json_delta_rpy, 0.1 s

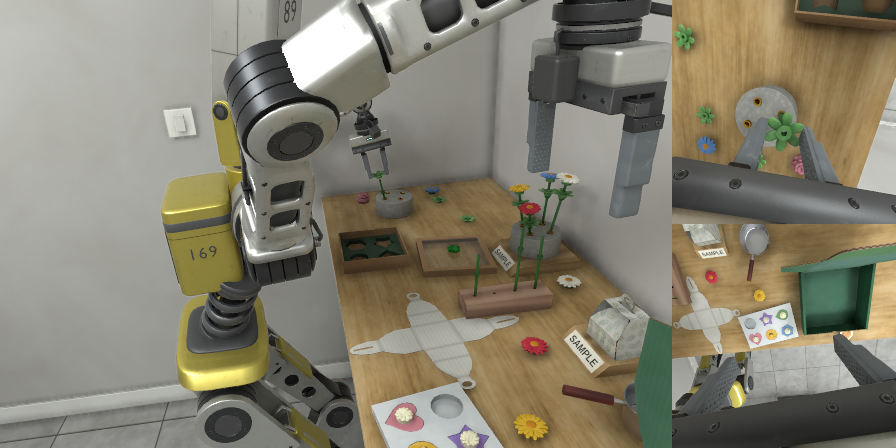R 323 -461 1243, 0 0 -100, 0 -100 0, 110. L 391 453 941, 16 -10 -98, -96 22 -18, 37. Base. Camera 26 -832 1418, 16 89 -43, 97 -21 -9

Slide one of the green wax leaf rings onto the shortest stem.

{"left": {"position": {"x": 0.7, "y": 0.2, "z": -3.1}, "grip": 0.33}}
